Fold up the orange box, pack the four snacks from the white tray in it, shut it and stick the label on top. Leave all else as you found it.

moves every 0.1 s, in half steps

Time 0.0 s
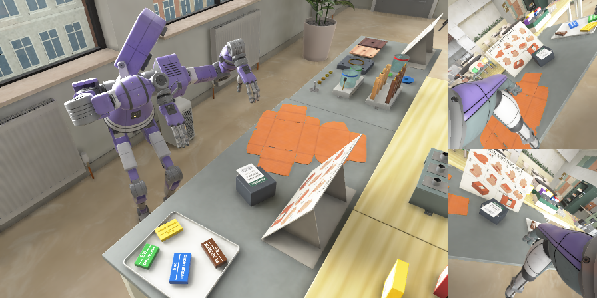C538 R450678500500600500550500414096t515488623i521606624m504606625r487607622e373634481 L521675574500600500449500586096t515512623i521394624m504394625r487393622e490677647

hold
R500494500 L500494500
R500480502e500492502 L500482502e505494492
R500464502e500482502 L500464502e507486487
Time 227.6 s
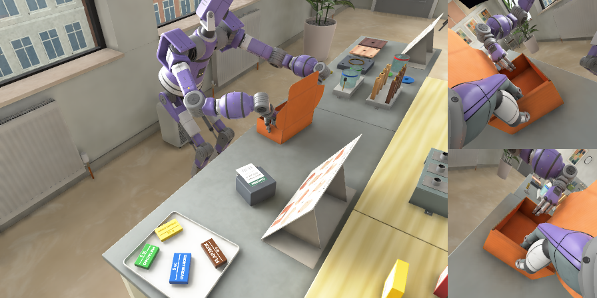C538 R551713557501600501571499570006t516537624i523557625m506557625r490542556e465671549 L595714600491599491571513569007t515467624i524445626m506445626r490459563e572672673

R496502496522500480500
R496500496520500482500
R498500498516500483500
R498502500511500489500t500508497r499501500
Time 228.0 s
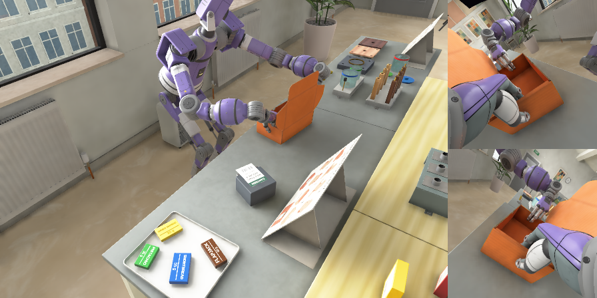C538 R550713556514598513570481569006t516538624i523558625m506558625r490542556e459675550 L595714600491599491571513569007t515467624i524445626m506445626r490459563e572672673

R500506500507500495500
R502508500
R502510502
R502512502
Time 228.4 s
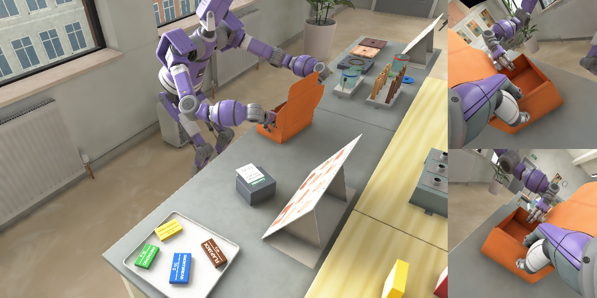C538 R550713556516598515570478568005t515538623i523558625m506558625r489543556e459676550 L595714600491599491571513570007t515467624i524445626m506445626r490459563e572672673

R502514502498498502500
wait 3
R502510500t501517494i499490496m499491496r501499501
R500510500500500502500t503531485i497482492m499484491r501499502
R500508500498500504500t505539478i496478490m499480489r500500501
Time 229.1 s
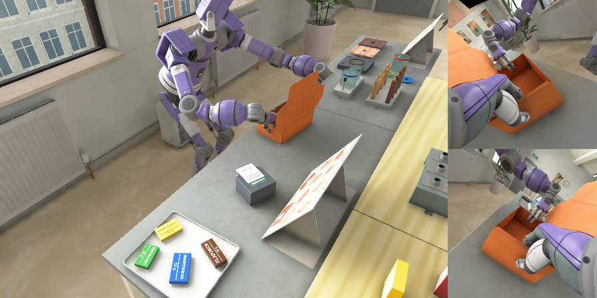C538 R551713556515598514569479569004t516538623i524558625m506558625r490543556e459676550 L595714600491599491571513570007t515467624i524445626m506445626r490459563e572672673

R502508502496500504500m499480489
R502508502496500504500r500501499
R502508500495500506500i497478489
hold
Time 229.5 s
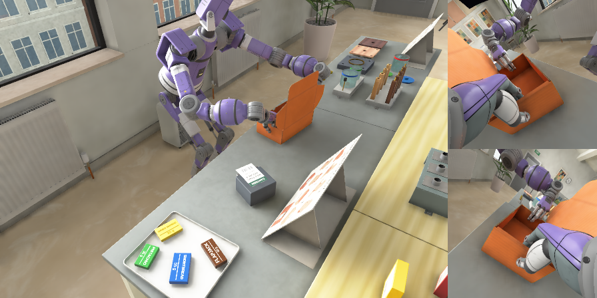C538 R550713556513598512570482569003t515540623i522558625m505557625r490543556e460675550 L595714600491599491571513570007t515467624i524445626m506445626r490459563e572672673

R500508500498500504500
R500508498496500504500
R502508498495500506500
hold
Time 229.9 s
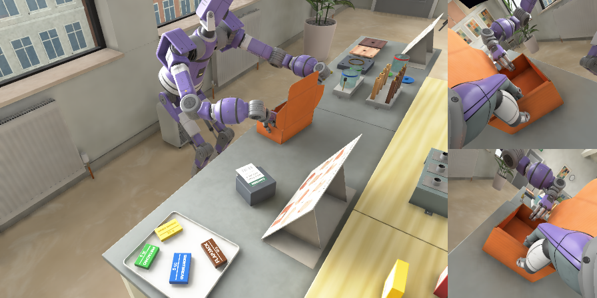C538 R550713556510599509570486570003t514539623i521557625m505557625r490543556e461675550 L595714600491599491571513570007t515467624i524445626m506445626r490459563e572672673

hold
R500508498498502502500
hold
hold
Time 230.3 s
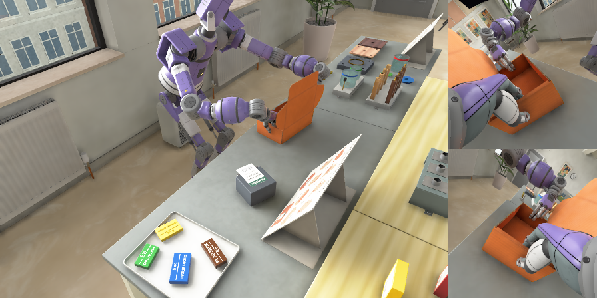C538 R550713557509599509570487570003t514539623i521557625m505557625r490543556e461675550 L595714600491599491571513569007t515467624i524445626m506445626r490459563e572672673

R500510498t504535481i499480491m500482490
Rt503528486i500484493m500485492r500500499
Rt501521491i501488495m501489494
R500508496t500513495i501492497m502493496r500500498
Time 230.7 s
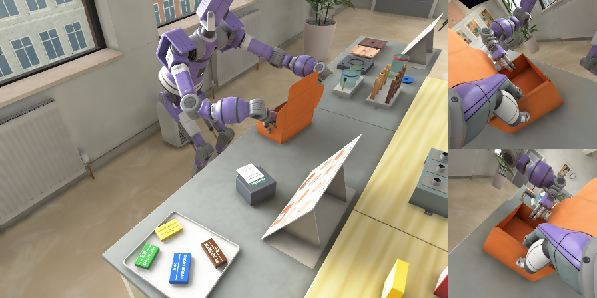C538 R550713556509599508571487570004t515539623i524558625m506557625r490543555e461675550 L595714600491599491571513569007t515467624i524445626m506445626r490459563e572672673

R500510498t498507498i500495499m500495498r500500499
R500512500t498504499i499496499m499496499
R498516500t498503499i499497499m499497499r500500501
R498520498t499503499i499498499m500498499r500499502
R498522498t500502500m500499500r500499504
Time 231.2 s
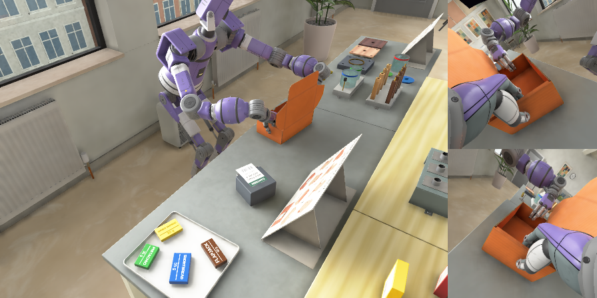C538 R551714556510599508570487570006t514537624i524558625m506558625r490543554e461675550 L595714600491599491571513570007t515467624i524445626m506445626r490459563e572672673

R498526498500500504500r500498505
R498532498t501501500i500499500m500499500r500499505
R498536498499500506500m500499500r500499506
hold
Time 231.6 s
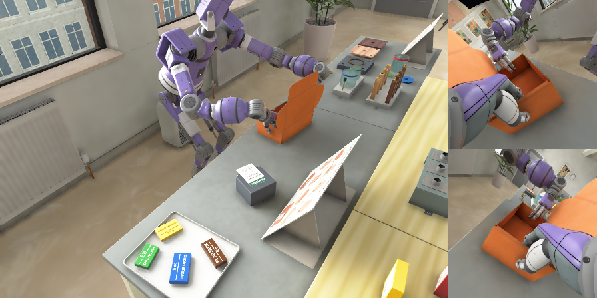C538 R551714556511599507570487570007t515536624i524558625m506558625r490542556e460675550 L595714600491599491571513570007t515467624i524445626m506445626r490459563e572672673

Rr500499506
R496530500r500499506
R496524500r500500506
R496518500r500500506
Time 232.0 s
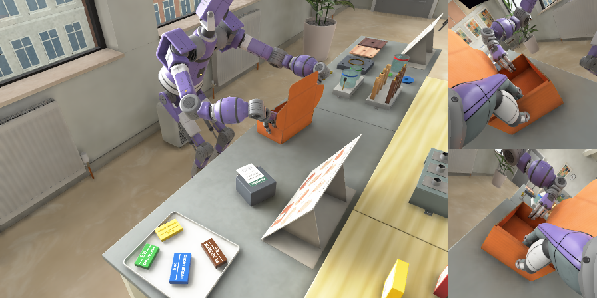C538 R551714556512599506570487570008t515536624i524559626m506559626r490540558e460675550 L595714600491599491571513570007t515467624i524445626m506445626r490459563e572672673

R498512500m500499499
R498508500503500506500
R498506500t500501500
hold
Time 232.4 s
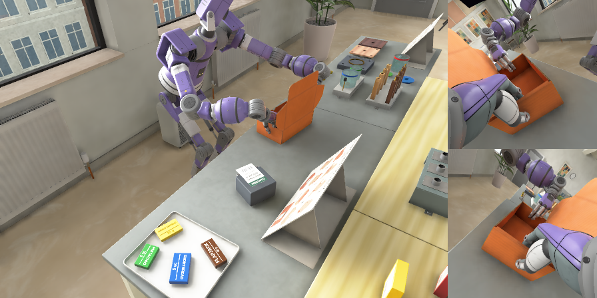C538 R551714556510599507571488570008t515537624i524560626m506560626r490540561e460675550 L595714600492599491571513569007t515467624i524445626m506445626r490459563e572672673

hold
R500506502502498502500t500500499 L502504502
R500502504t500493500i500505500m500505500r500500502 L502502502t500499500i500501500m500501500
R497500506504500500500t500480501i500517501m500518501r500500502 L502500502500502502500t500501500i500499500m500499500r500499500
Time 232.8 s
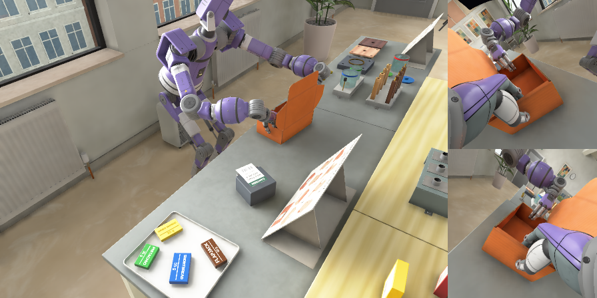C538 R550713557510599509570487570013t515534624i524562626m506562625r490540563e460675550 L595714600491599491571513569008t515468624i524445626m506445626r490459564e572672674

R497496506t500472501i501524500m500525500r500500502 L502496504t500502500i500499500m500499500r500500499
R500494504t500477500i499521499m500521499r500500502 L500494504500500502500t500502500i500498500m500498500r500500499
R500490500500502500500i499512499r500500503 L500488502t500503500i500497500m500497500
R500478500r500500502 L498478500t500506500i500493500m500493500r500500501
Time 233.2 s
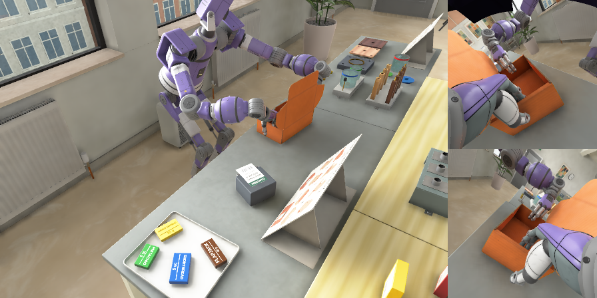C538 R550712557510599510571486569063t515508625i524585626m506586625r490540566e460675550 L595712601490599491571514569013t515470624i524442626m506442626r490459563e572671674

R500464500500504502500m500501500e499480490 L498464498500496500500t500510500i500486499m500487499r500501502
R502444504500508502500e497472486 L494444497502488500500t500514500i500483499m500483499r500501503
R499430508498512502500 L488430501504482498500t500517500i499481500m500482500
R479432510498516504500 L477432516504474496500t501518500i499482500m500482500
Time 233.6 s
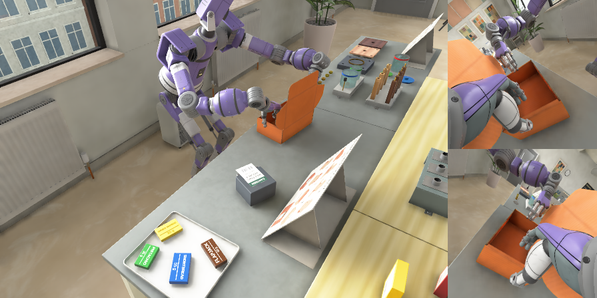C538 R550701558510599508575487565064t515507624i524586626m507586625r490540566e459670547 L594701601492599491566512574044t514484624i524425625m506425625r490460565e574669677

R453440510497522506500 L463438535506470499500t501511500
R429454510497522506500 L451454556506468499500t500504500
R413466508497522506500 L444464569504468498500t500499500
R403470508497524506500 L439468577506468499500e492492612
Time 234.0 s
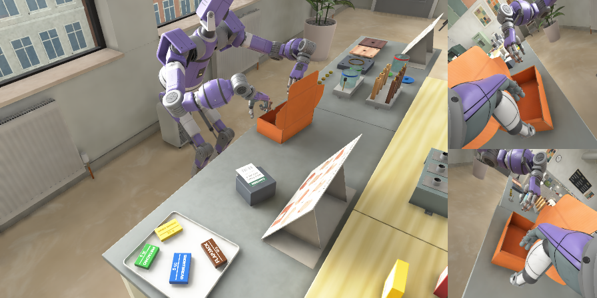C538 R533689560506600504586493550064t515507624i524586626m507586625r490540566e444666543 L583689614496600494544507590065t515494625i523413625m506413625r490460566e574671697

R403472508497522506500 L439468577506468499500
R405472508499522506500 L441468575506468499500
R405472508499522506500e401452505 L443470573506470499500
R407472506497522506500 L446472570506472501500
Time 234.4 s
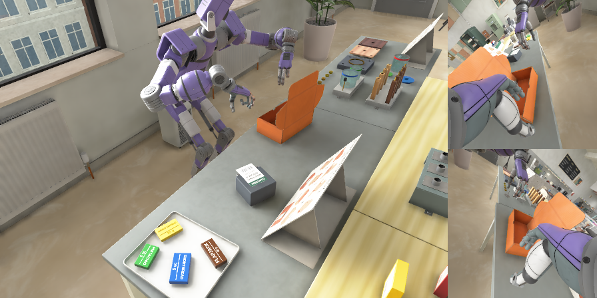C538 R512683561503600501594497534064t515507624i524586626m507586625r490540566e421658543 L570682630500600498521502598065t515493625i523413625m506413625r490460566e571664719

R413474506499520506500 L455476558504476500500
R433480504499514506500 L471484538504484500500
R454486502500510504500 L484492521502492500500
R478494500 L495498508
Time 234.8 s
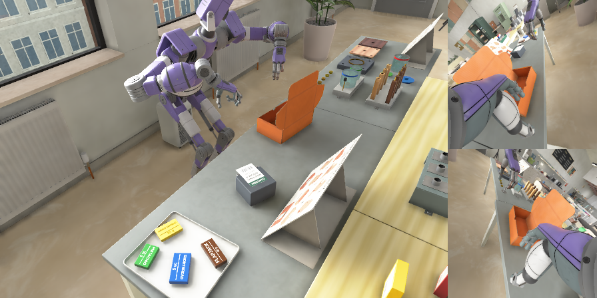C538 R500679562501600500597499525064t515507624i524586626m507586625r490540566e405648547 L565679637500600500511500599065t515493625i523413625m506413625r490460566e567657730

hold
R500500500500500502500 L500500500
hold
hold
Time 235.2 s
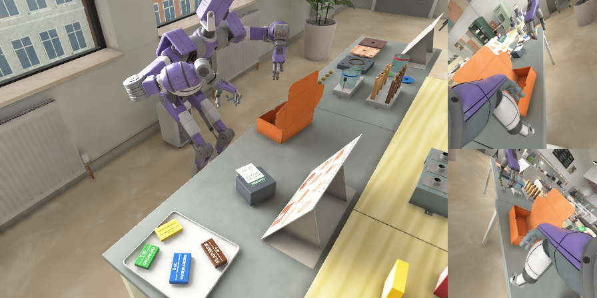C538 R499679562500600500597500524064t515507624i523586626m507586625r490540566e404647547 L564679638500600500511500599065t515493625i523413625m506413625r490460566e567657731

L500500500500498500500
hold
L500498500
R500498500
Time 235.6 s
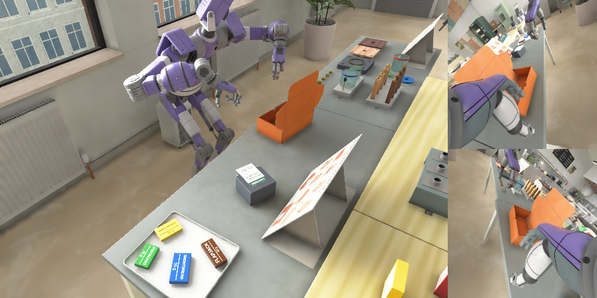C538 R499679562500600500597500525064t515507624i523586626m507586625r490540566e405647547 L564679638500600500510500599065t515493625i523413625m506413625r490460566e567656731

Re502510498 Le505510494
Re504518496 Le509518491
Re507524495 L500498500e511524487
Re508528495 Le511526487
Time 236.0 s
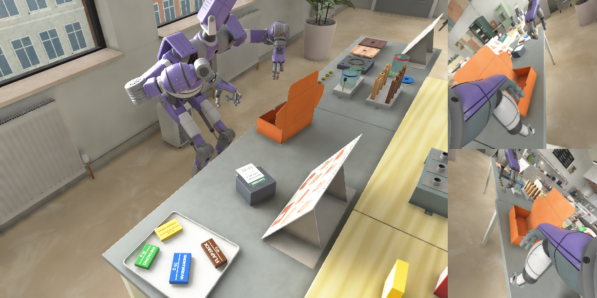C538 R499679562500600500597500524064t515507624i523586626m507586625r490540566e405651546 L564679638500600500510500599065t515493625i523413625m506413625r490460566e568660729

Re511532493 Le511528485
Re513532491 Le514530483
Re515536489 Le516534479
Re517538489 Le516534477
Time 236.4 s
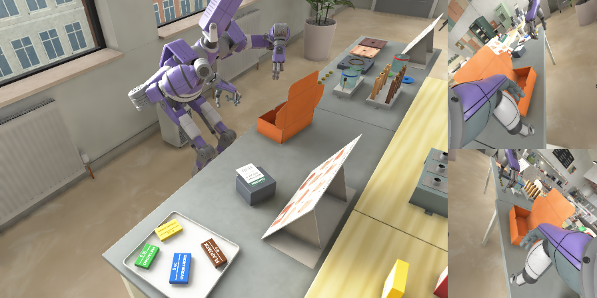C538 R499679562500600500597500524064t515507624i524586626m507586625r490540566e408658544 L564679638500600500510500599065t515493625i523413625m506413625r490460566e571666726

Re517534489 Le516530477
Re517532489 L500502500e516528479
Re517530489 Le514524481
R500500500e515526491 Le512520483
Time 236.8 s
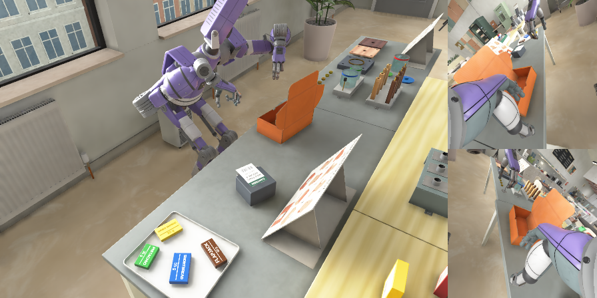C538 R499679562500600500597500525064t515507624i523586626m507586625r490540566e412665542 L564679638500600500510500599065t515493625i523413625m506413625r490460566e574673722

R502502500e513520493 Le509516487
Re508512495 L502502500
R500502500
hold
